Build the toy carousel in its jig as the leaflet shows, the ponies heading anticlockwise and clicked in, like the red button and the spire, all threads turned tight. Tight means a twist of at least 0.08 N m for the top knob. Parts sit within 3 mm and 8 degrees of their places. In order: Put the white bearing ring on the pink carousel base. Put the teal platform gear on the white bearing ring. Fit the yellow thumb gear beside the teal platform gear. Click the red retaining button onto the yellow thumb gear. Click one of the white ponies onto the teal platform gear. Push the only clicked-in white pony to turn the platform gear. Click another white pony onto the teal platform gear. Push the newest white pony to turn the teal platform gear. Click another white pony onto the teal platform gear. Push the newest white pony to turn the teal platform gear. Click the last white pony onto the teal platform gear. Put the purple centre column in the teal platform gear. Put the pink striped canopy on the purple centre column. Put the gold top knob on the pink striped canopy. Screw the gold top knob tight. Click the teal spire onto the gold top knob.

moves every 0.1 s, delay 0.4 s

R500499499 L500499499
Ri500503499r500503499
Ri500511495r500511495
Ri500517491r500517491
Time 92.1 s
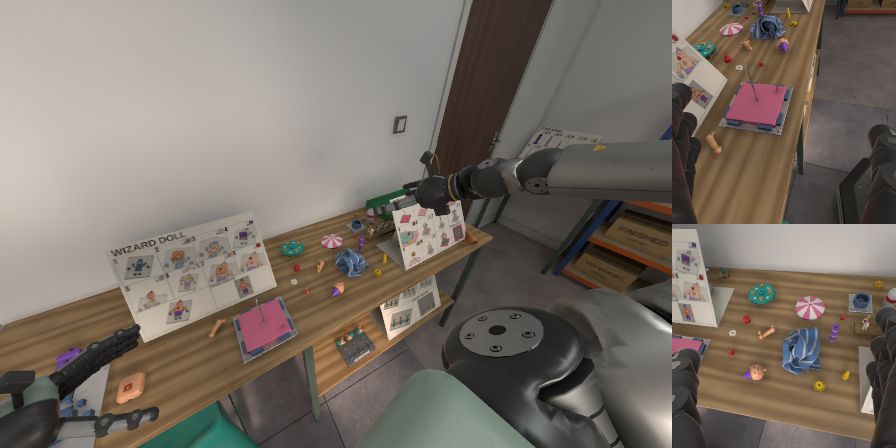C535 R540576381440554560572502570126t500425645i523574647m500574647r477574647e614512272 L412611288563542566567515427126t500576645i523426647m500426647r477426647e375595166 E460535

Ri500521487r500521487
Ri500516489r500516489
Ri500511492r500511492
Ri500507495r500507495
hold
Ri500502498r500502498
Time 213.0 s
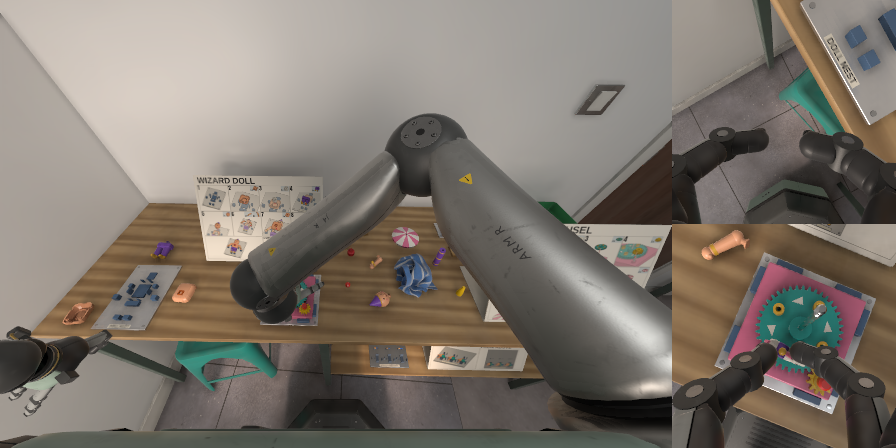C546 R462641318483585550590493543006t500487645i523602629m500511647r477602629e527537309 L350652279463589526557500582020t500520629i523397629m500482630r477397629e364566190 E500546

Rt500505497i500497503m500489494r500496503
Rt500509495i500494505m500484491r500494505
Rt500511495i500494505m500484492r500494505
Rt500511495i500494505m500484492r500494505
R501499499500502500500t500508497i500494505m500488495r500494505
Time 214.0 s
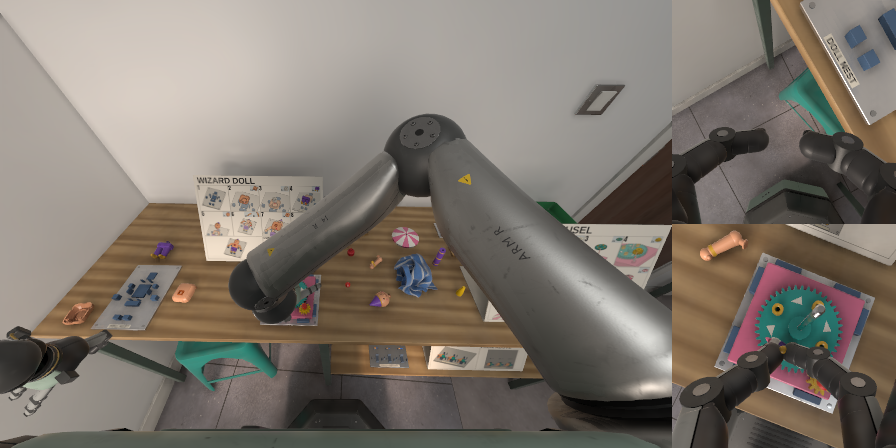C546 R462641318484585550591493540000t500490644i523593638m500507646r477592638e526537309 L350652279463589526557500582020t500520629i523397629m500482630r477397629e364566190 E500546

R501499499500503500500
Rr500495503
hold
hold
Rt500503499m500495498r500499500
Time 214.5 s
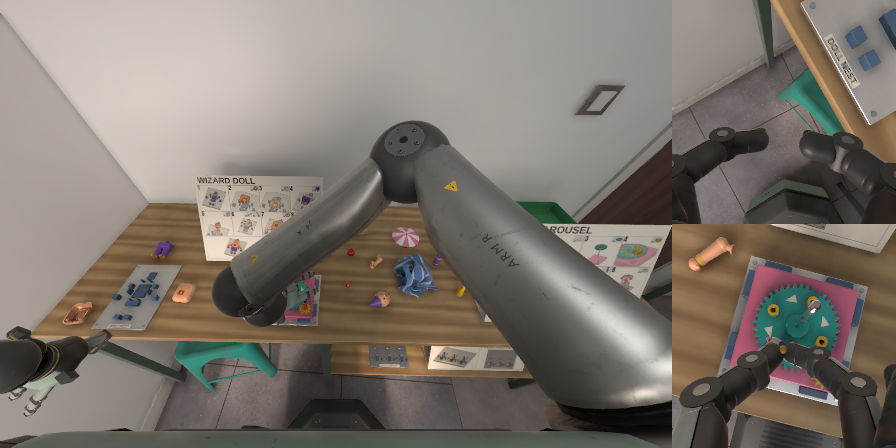C546 R462641318490585552595493529000t500490645i523587641m500507646r477583642e522538307 L350652279463589526557500582020t500520629i523397629m500482630r477397629e364566190 E500546

Rt500501500m500499500r500501499
Rt500499500m500501500
hold
Rt500499499m500501499
Rt500499500
Rt500496500m500504500
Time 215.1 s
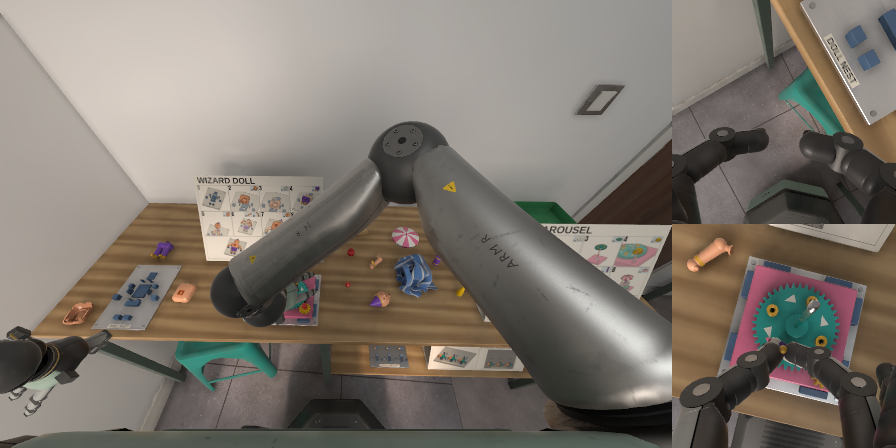C546 R462641318491585552595493529001t500490645i523587641m500508647r477581643e522538307 L350652279463589526557500582020t500520629i523397629m500482630r477397629e364566190 E500546

Rt500494500i500507496m500506500r500509495
Rt500495500i500509493r500514491
Ri500509493r500515490
R501498499i500510492r500511492
R501494499i500508494r500507495
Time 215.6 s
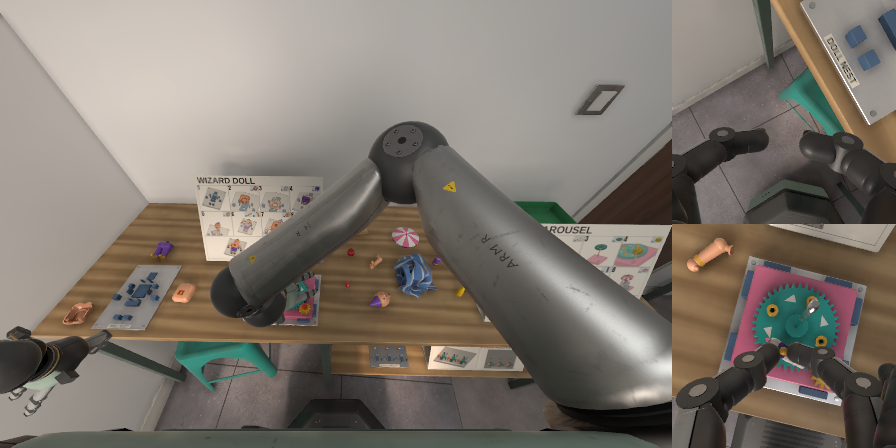C546 R462641318491585552595493529008t500486645i523588641m500512646r477584642e522538307 L350652279463589526557500582020t500520629i523397629m500482630r477397629e364566190 E500546

R501489499r500505496
R501489499i500502498
R501491500i500501499
Rr500501499
R501498499i500503497
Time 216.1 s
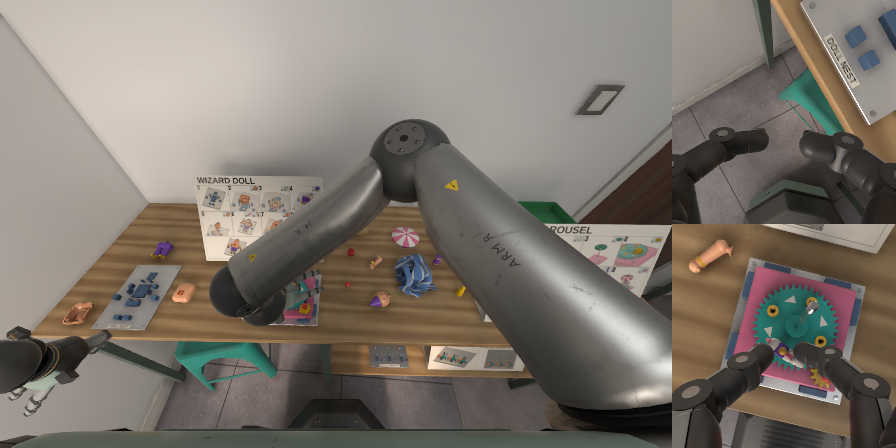C546 R462639318491585552595493529014t500483645i523602630m500515646r477601631e522536307 L350652279463589526557500582020t500520629i523397629m500482630r477397629e364566190 E500546

hold
hold
R501501500t500502500i500502498m500499500
R501502500t500505500m500496500
hold
Rt500505500m500496500
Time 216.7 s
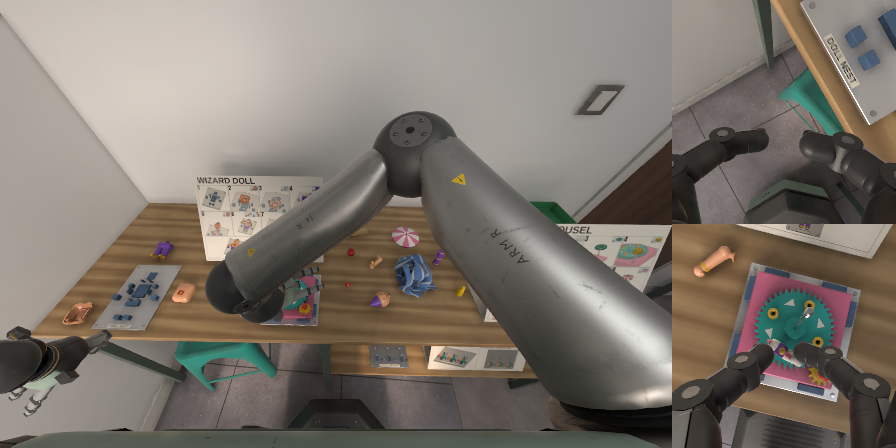C546 R462637318491585552595493529014t500483645i523600631m500515646r477602629e523535307 L350652279463589526557500582020t500520629i523397629m500482630r477397629e364566190 E500546

Rt500505500m500496500
Rt500505500m500496500
Rt500505500m500496500
Rt500504500m500496500
Rt500501500m500499500
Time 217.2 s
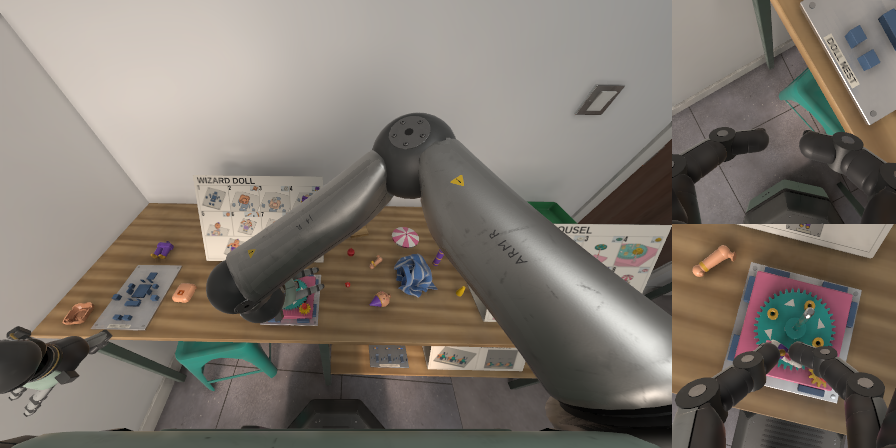C546 R462638318491585552595493529004t500489645i523600632m500510646r477602629e523536307 L350652279463589526557500582020t500520629i523397629m500482630r477397629e364566190 E500546

R501501500t500507497i500501499m500489495r500498502
R501502500t500510495i500496503m500484492r500494505
R501503499t500512494i500493506m500483491r500494505
R501503499t500505498i500490507m500493497r500494505
Rt500502499i500496502m500497499r500494505
Rt500501499i500501499r500493505
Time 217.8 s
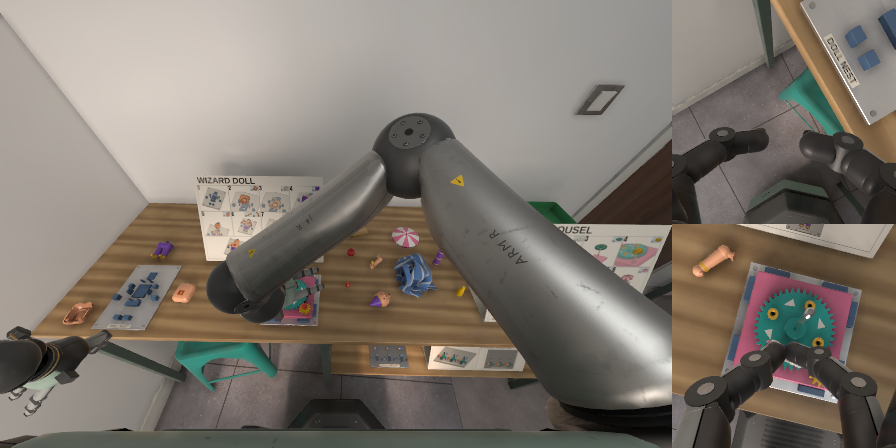C546 R462638318491585552595493529000t500493645i523599632m500506646r477602630e523536307 L350652279463589526557500582020t500520629i523397629m500482630r477397629e364566190 E500546

R501500499t500503498i500501499m500494497r500497502
Ri500501499r500501499
Rt500503499i500502499m500495498r500502498
R501499499t500501500i500507495m500498500r500506496
R501498499t500497501i500508494m500502501r500507495
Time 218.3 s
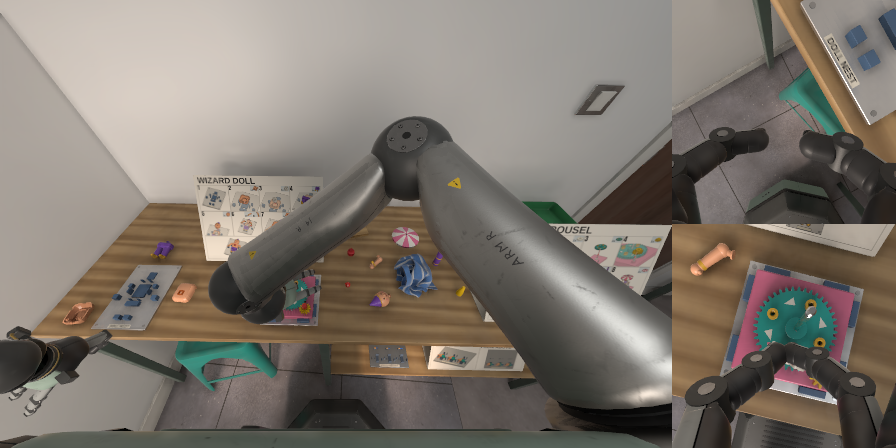C546 R462639318491585552595493529000t500494644i523591638m500506646r477592638e523537307 L350652279463589526557500582020t500520629i523397629m500482630r477397629e364566190 E500546

Rt500494501i500507494m500506501r500507494
R501498500t500490501i500506495m500509501r500504496
Rt500488500m500509500r500503497
Rt500492500r500502498
Ri500501499
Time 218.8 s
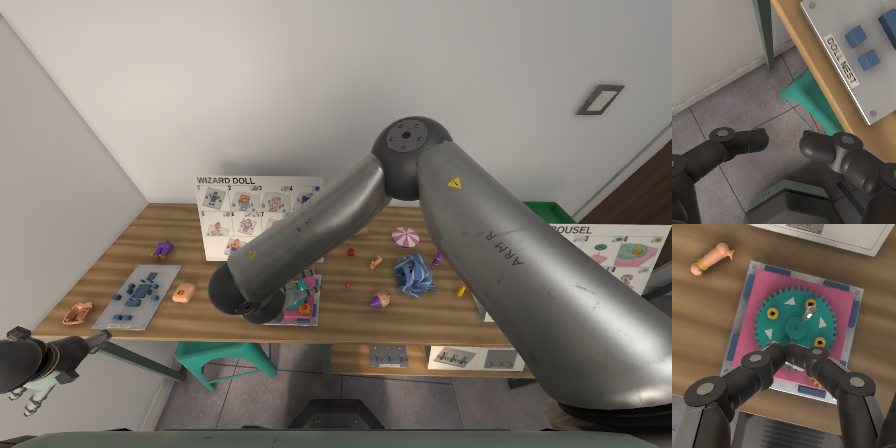C546 R462639318491585552595493529000t500493644i523597634m500507646r477599633e523536307 L350652279463589526557500582020t500520629i523397629m500482630r477397629e364566190 E500546

Rm500502500
Rr500502498
hold
hold
R501503498
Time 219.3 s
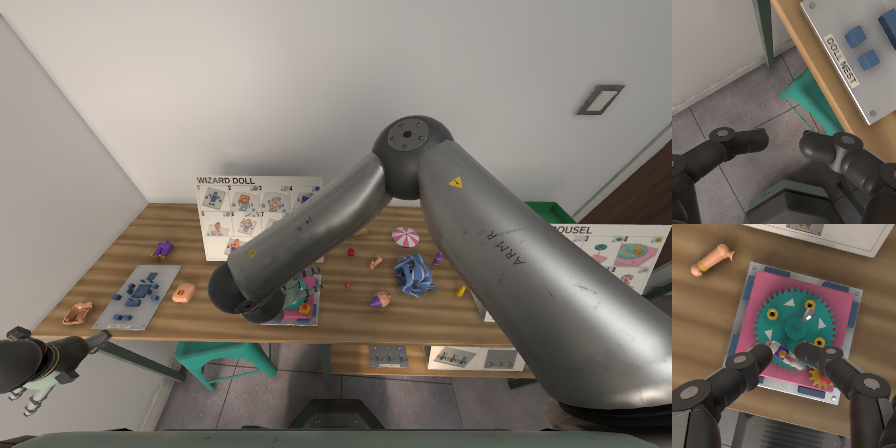C546 R462639318491585552595493529018t500481645i523602629m500517647r477597634e523536307 L350652279463589526557500582020t500520629i523397629m500482630r477397629e364566190 E500546

R502508497
R502508498
Rr500505496
hold
R501499498
Rm500499500r500505496
Rt500504500m500496500
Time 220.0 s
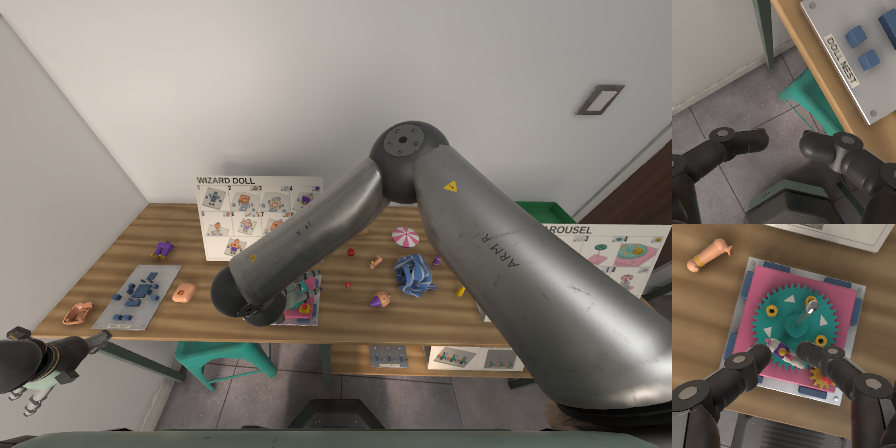C546 R462642318491585552595493529018t500481645i523603629m500517647r477595635e522538307 L350652279463589526557500582020t500520629i523397629m500482630r477397629e364566190 E500546

Rt500505500m500495500
Rm500495500
Rt500505500m500495500
Rt500505500m500495500
Rt500505500m500495500
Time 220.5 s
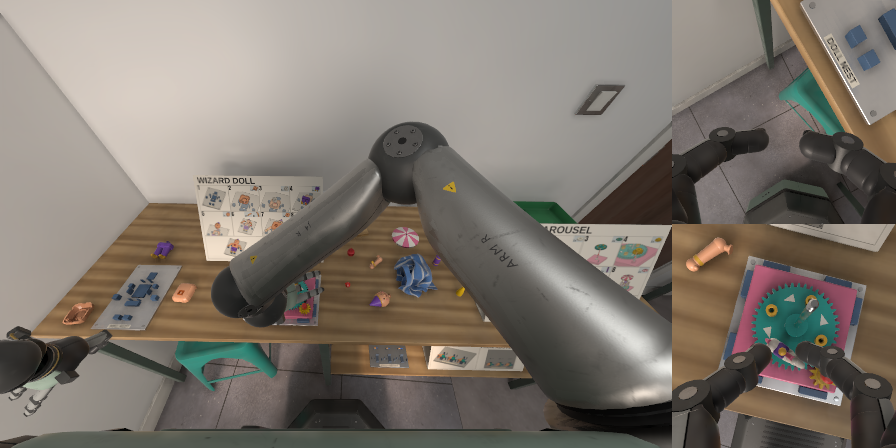C546 R462642318491585552595493529015t500483645i523603629m500515647r477601631e522538307 L350652279463589526557500582020t500520629i523397629m500482630r477397629e364566190 E500546

Rt500505500m500495500
Rt500501500m500499500
Rt500503498i500498501m500493497r500501499
Rt500506497i500494505m500488494r500498502
Rt500509495i500494505m500485492r500494505
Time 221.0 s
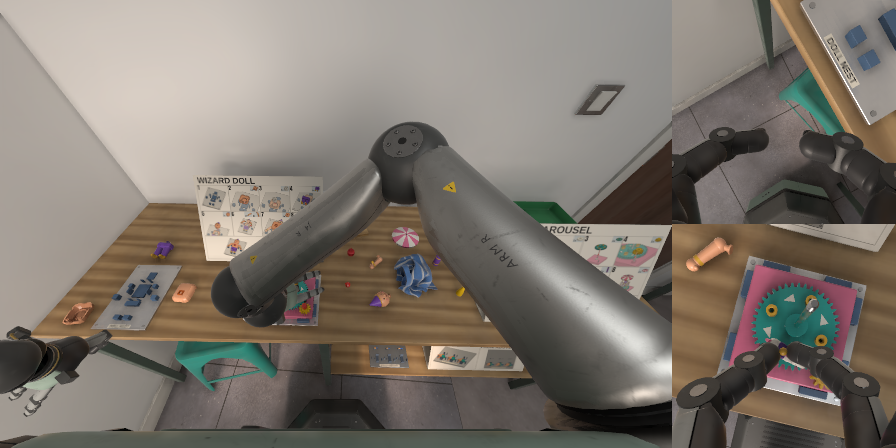C546 R462642318491585552595493529002t500489645i523603629m500509647r477601631e522538307 L350652279463589526557500582020t500520629i523397629m500482630r477397629e364566190 E500546

Rt500509496i500494505r500493506
Rt500509496i500494505r500493506
Ri500493505m500488495r500494504
Rt500505498i500493504m500492497r500496503
Rt500504499i500493504m500494498r500497502
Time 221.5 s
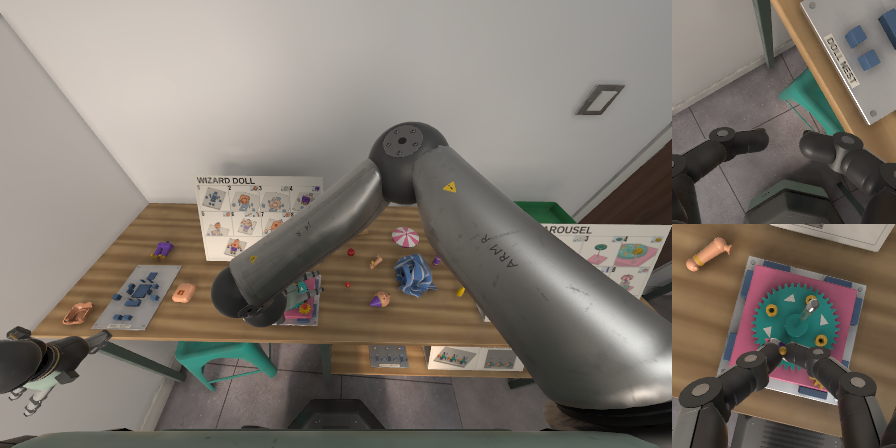C546 R462642318491585552595493529000t500490644i523597633m500506646r477597634e522538307 L350652279463589526557500582020t500520629i523397629m500482630r477397629e364566190 E500546

Ri500494504
R502499499500498500500i500495503r500501499
R503499499500494500500i500497502r500501499
R504499499500490500500
R506499499500488501500r500498501
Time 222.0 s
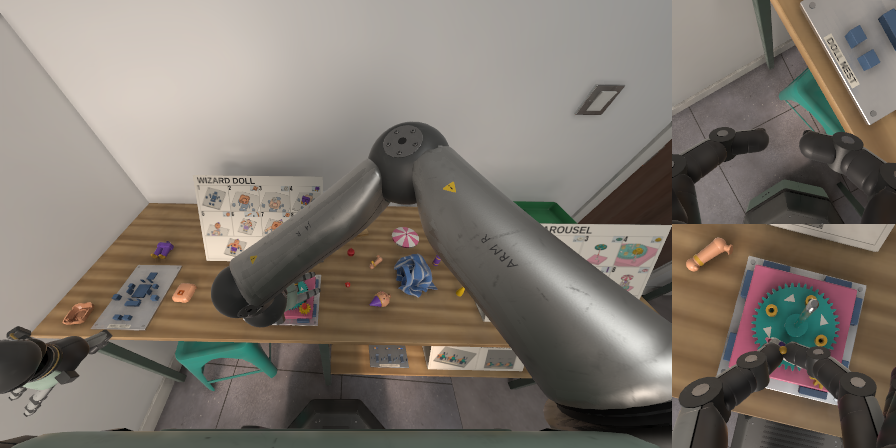C546 R462642318491585552595493529000t500490645i523587640m500507646r477589640e522538307 L350652279463589526557500582020t500520629i523397629m500482630r477397629e364566190 E500546

R506499499500488501500
R506499500500489500500
R505499499500489500500r500497501
R505499499500488500500
R505500499500488500500r500497501
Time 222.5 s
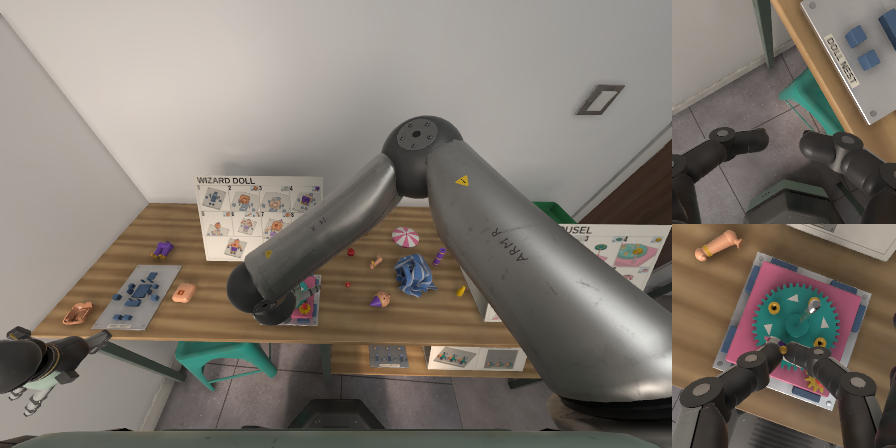C546 R464642318482585550590493544000t500490645i523584642m500507647r477589640e530536310 L350652279463589526557500582020t500520629i523397629m500482630r477397629e364566190 E500546

R506500500500488501500
R506499501500489501500
R505499501500490500500
R504499500500489500500
R504499500500488501500
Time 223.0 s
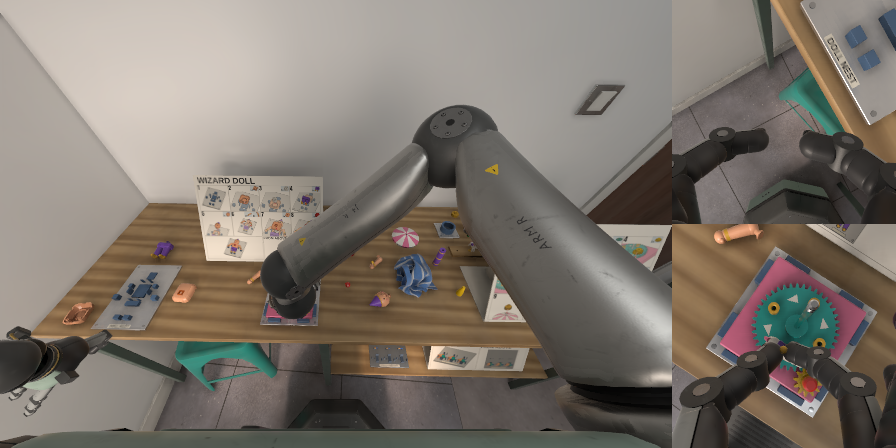C546 R466642318472585545578492562000t500490645i523584643m500507647r477585641e540535313 L350652279463589526557500582020t500520629i523397629m500482630r477397629e364566190 E500546

R505499501500488501500
R505499501500489500500e517498501
R505499501500488500500e517497500
R505499501500487501500e520498500
R505499501499488501500
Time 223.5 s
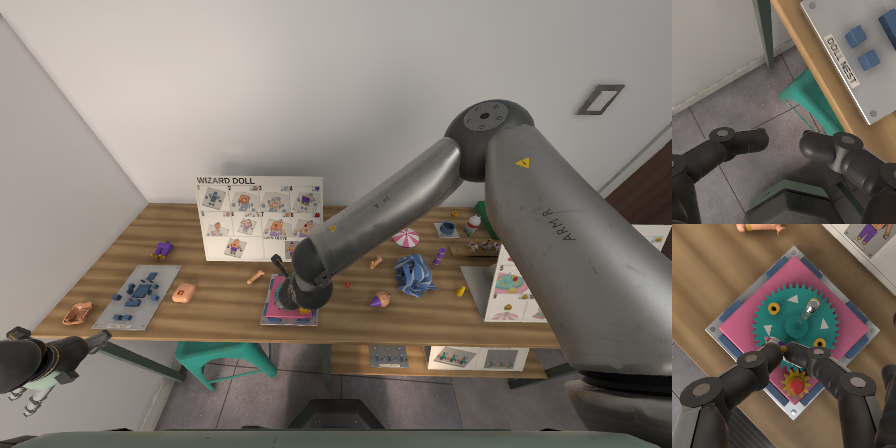C546 R468642318463585538563492577000t500490645i523584643m500507647r477584642e551534314 L350652279463589526557500582020t500520629i523397629m500482630r477397629e364566190 E500546

R504500501499492500500
R502500500500496500500
R501499499
hold
hold
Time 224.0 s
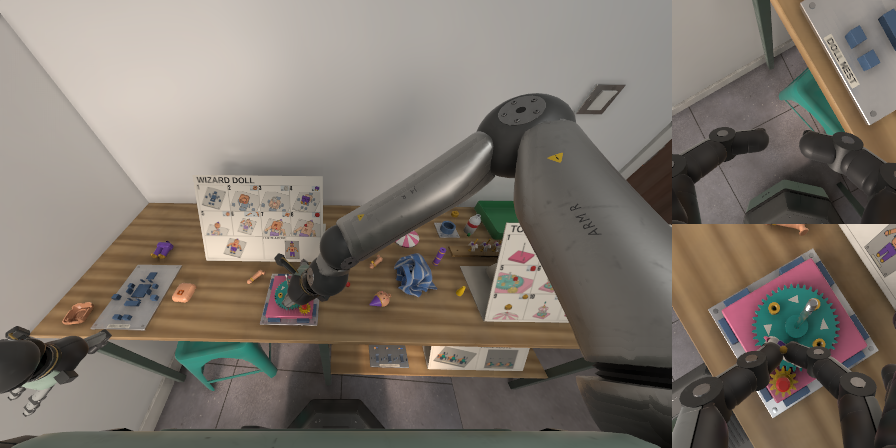C546 R470641319455585529544493589000t500490645i523584643m500507647r477584642e560533314 L349652279463589526557500582020t500520629i523397629m500482630r477397629e364566190 E500546

Rm500494497
Rt500502499m500497499
Rt500499500m500501500
hold
Rt500499500m500501500
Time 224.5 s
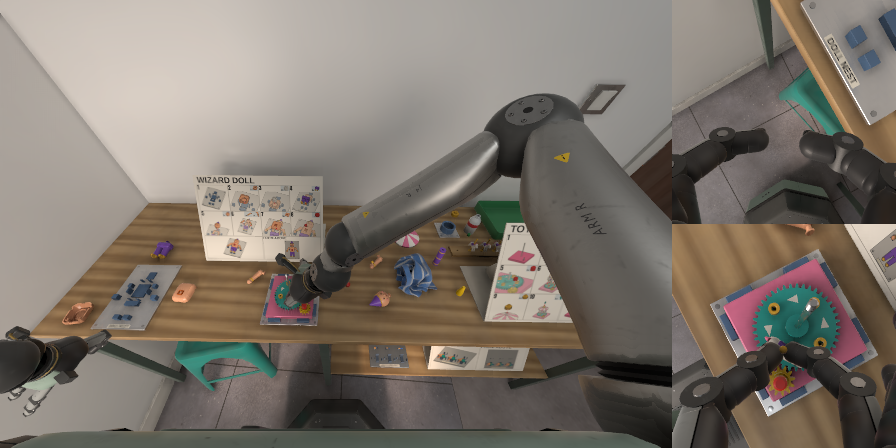C546 R470641319455585528543493590000t500490645i523584643m500507647r477584642e560533314 L349652279463589526557500582020t500520629i523397629m500482630r477397629e364566190 E500546

Rt500499500
Rt500498500m500502500
Rt500494500i500503498m500506500r500503498
Rt500492500i500511493m500509500r500510494
Ri500513491r500514491
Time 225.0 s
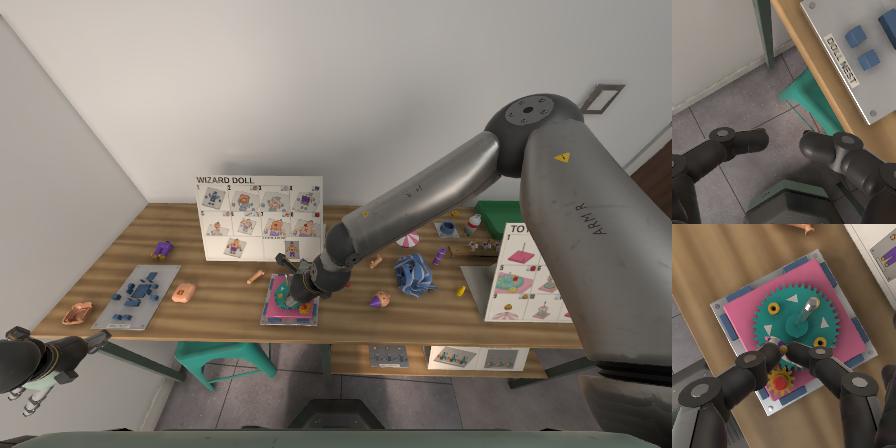C546 R470641319455585528543493590003t500489645i523584643m500509647r477584642e560533314 L349652279463589526557500582020t500520629i523397629m500482630r477397629e364566190 E500546

Ri500513491r500512492
Ri500509493r500509493
Ri500506495
R501497499500502500500r500504497
R501494499500505500500i500504497
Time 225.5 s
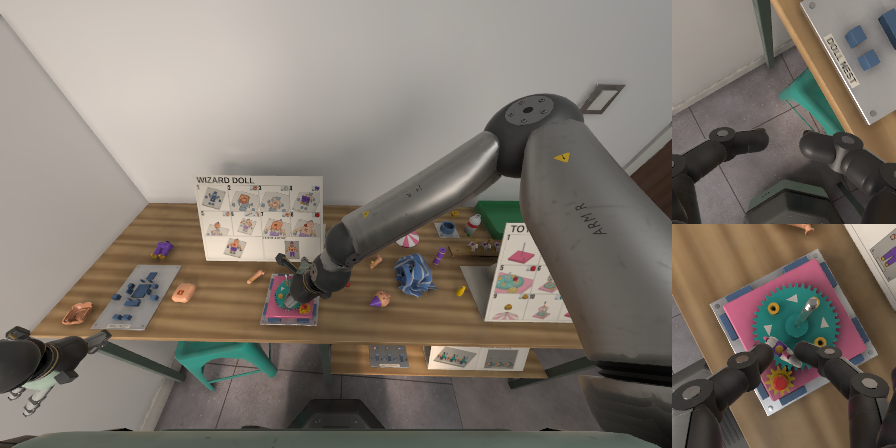C546 R470641319455585528543493590018t500482645i523594636m500517647r477595635e560533314 L349652279463589526557500582020t500520629i523397629m500482630r477397629e364566190 E500546

R500493499500509500500
R499494498500514500500i500502498
R499495498501517500500i500501499
R499495498501517500500
R499496498500517499500
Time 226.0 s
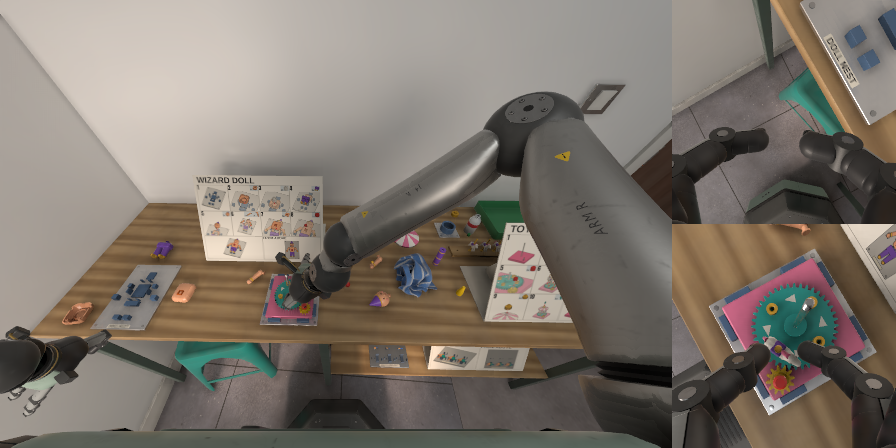C546 R470640319456585530547493588020t500480645i523601631m500518647r477603629e558532314 L349652279463589526557500582020t500520629i523397629m500482630r477397629e364566190 E500546

R499497498500518499500
R499498498500517500500
R499497498501516500500
R500498499501513499500
R499498499500508500500
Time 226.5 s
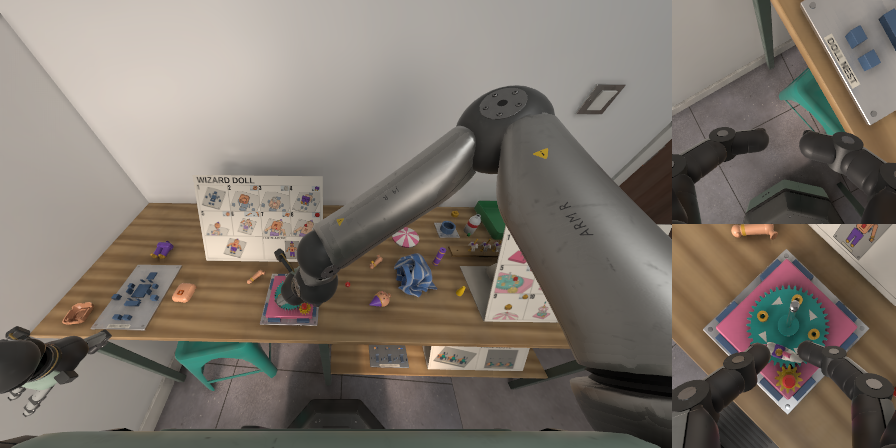C546 R469638319468585542572493569020t500480645i523603629m500518647r477603629e545530312 L349652279463589526557500582020t500520629i523397629m500482630r477397629e364566190 E500546

R500499499500504500500
R502499499500502500500
hold
R501499499
Rt500501500m500498500
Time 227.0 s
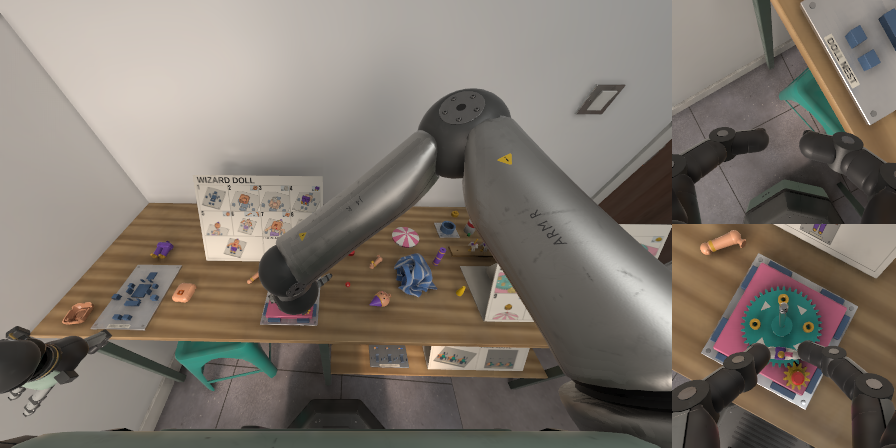C546 R469637319478585549586493551020t500480645i523603629m500518647r477603629e536531311 L350652279463589526557500582020t500520629i523397629m500482630r477397629e364566190 E500546

R500500498t500505500m500495500
R500500498m500494500
R500500498t500505500m500494500
Rt500505500m500494500
R501500499t500505500m500494500
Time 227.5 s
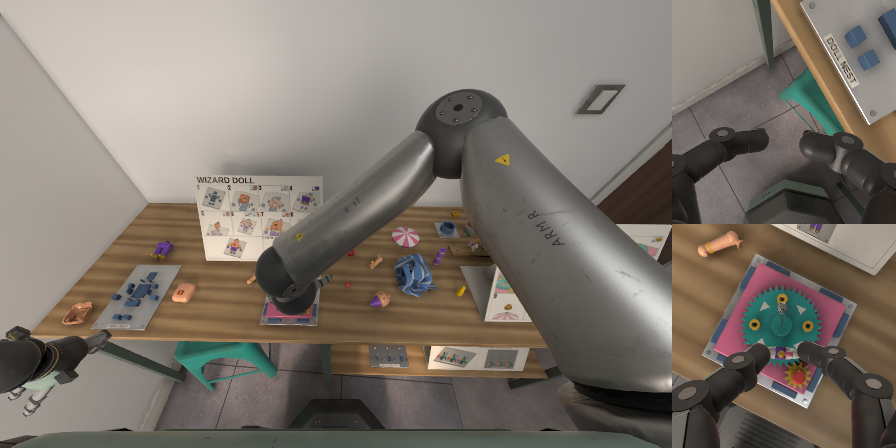C546 R468637319479585549586493550018t500481645i523603629m500516647r477603629e536531310 L350652279463589526557500582020t500520629i523397629m500482630r477397629e364566190 E500546

R501500499t500505500m500494500
R501501499t500505500m500495500
Rt500505500m500496499
R501501499t500504498i500499501m500493496
R501502499t500513494i500495504m500479489r500497503
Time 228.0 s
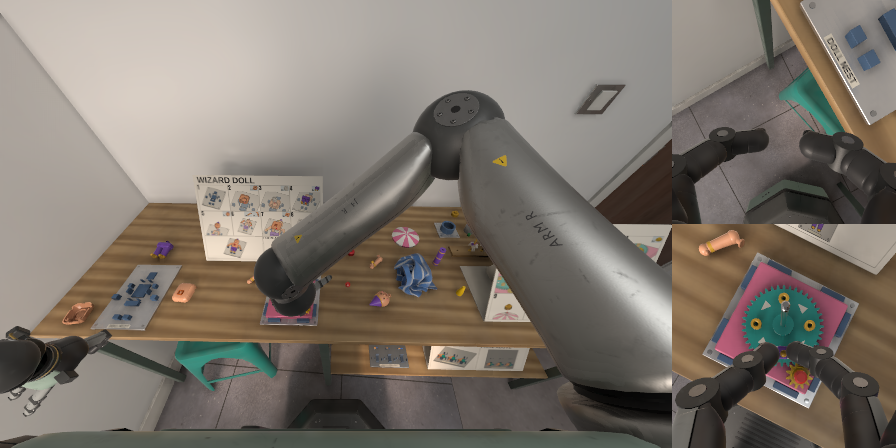C546 R468637318479585549586493550002t500488645i523603629m500508647r477603629e535531310 L350652279463589526557500582020t500520629i523397629m500482630r477397629e364566190 E500546

R501502498i500494505r500494505
R501502498t500506498i500494505m500490496r500494505
Rt500505498i500494505m500491497r500494505
R501501499i500494505r500494505
Ri500496503m500491496r500497502
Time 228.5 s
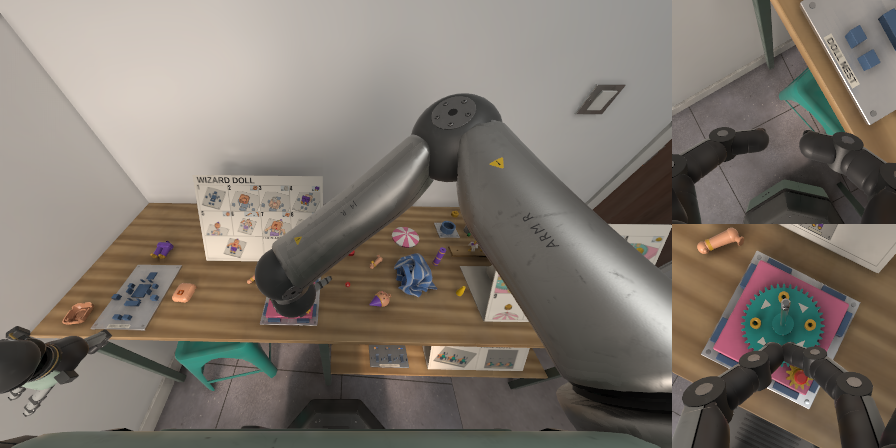C546 R468639318479585549586493550000t500492645i523599632m500504646r477600631e535532310 L350652279463589526557500582020t500520629i523397629m500482630r477397629e364566190 E500546

Ri500501499r500501499
Ri500504497m500492496r500504497
R501501499i500507495r500506495
R501502498
R502504498r500504497
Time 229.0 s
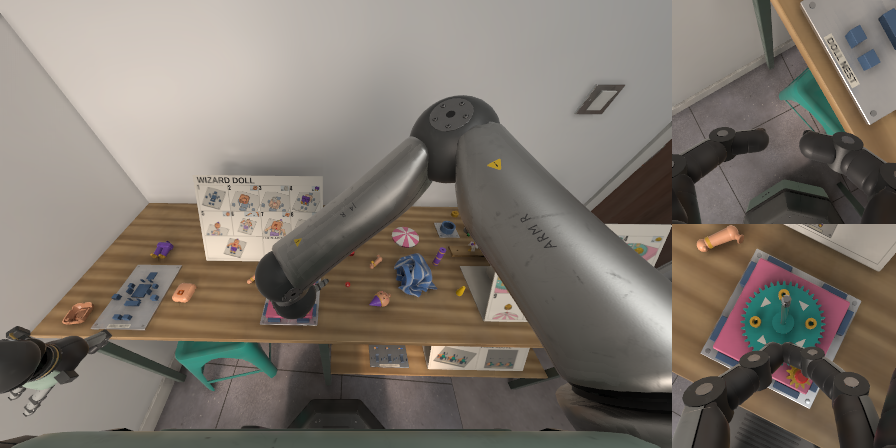C546 R468639318479585549586493550000t500492645i523591638m500503647r477592638e535532311 L350652279463589526557500582020t500520629i523397629m500482630r477397629e364566190 E500546

R502505498
Ri500502498
hold
Rt500505498m500491496
Rt500506498m500490496
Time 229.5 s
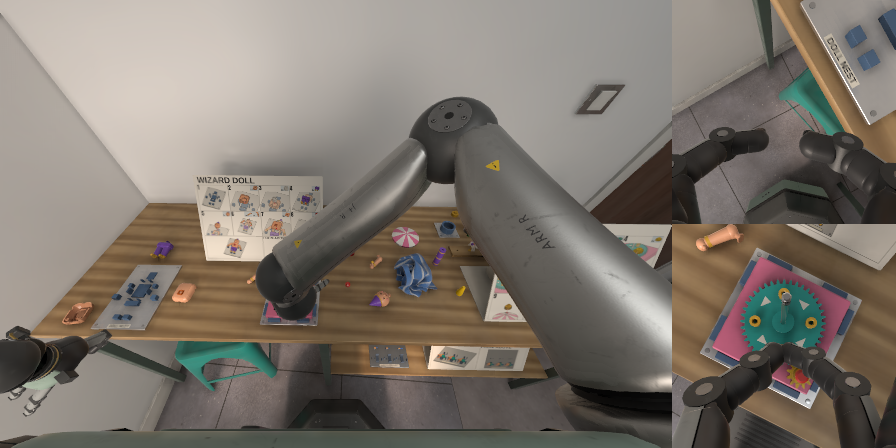C546 R468640318479584549587493550000t500492644i523596635m500503646r477596635e535533311 L350652280463589526557500582020t500520629i523397629m500482630r477397629e364566190 E500546

Rt500507497i500502498m500489495r500499501
R501498498i500501499m500488494r500497502
R501497499t500508496i500500499m500486493r500496503
R501495500t500509496i500501500m500485492r500496503
R500494500t500510495i500501500m500484491r500494504
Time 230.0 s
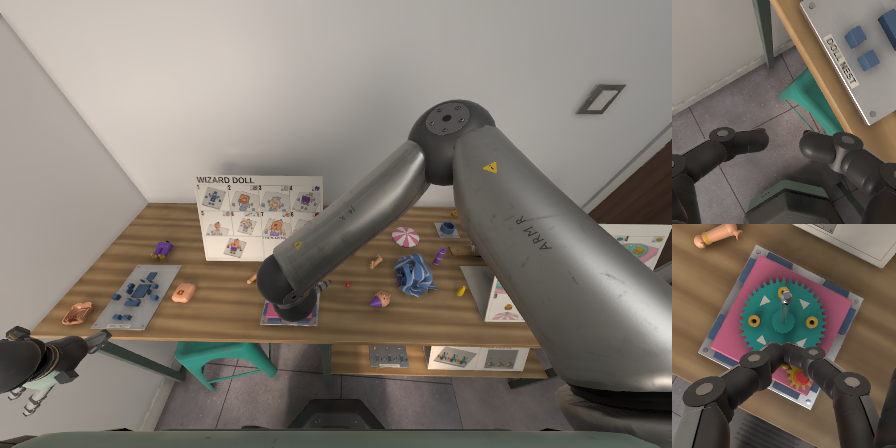C546 R469641318479585549586493550000t500492645i523594636m500503646r477598633e534533311 L350652279463589526557500582020t500520629i523397629m500482630r477397629e364566190 E500546

R500494500t500511495i500500499m500483491r500494504
R500495500t500511494i500498501m500483490r500494504
R501495500t500512494i500498501m500481489r500494504
R501495500t500513493m500479488
R501497500t500514493m500478487r500498501
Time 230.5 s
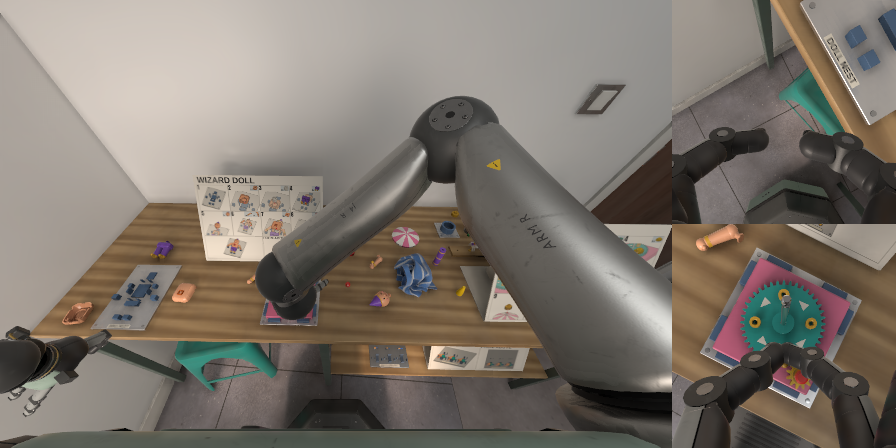C546 R468639318479585549586493550000t500493644i523592638m500503646r477591639e535532310 L350652279463589526557500582020t500520629i523397629m500482630r477397629e364566190 E500546

Rt500515493i500505497m500476486r500500499
Rt500515492i500506496m500475485r500501499
Rt500516491i500506496m500474484r500499500
Rt500513493i500502498m500478487r500495502
R501499499500498500500t500509495i500504497m500483490r500499501
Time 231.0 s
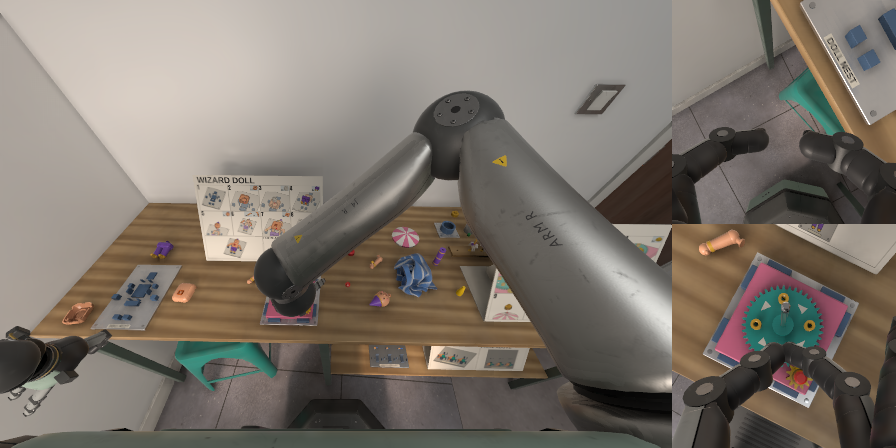C546 R468637318479585549586493550000t500493644i523586642m500504647r477585642e535531310 L350652279463589526557500582020t500520629i523397629m500482630r477397629e364566190 E500546

R501499499500495500500t500499498i500508494m500498496r500510494
R502499500500491500500t500489500m500512500r500516490
R503499500500487500500t500487501i500513489m500515501r500513491
R503499500500485501500t500489501r500511491
R502499500500484501500i500508493m500507501
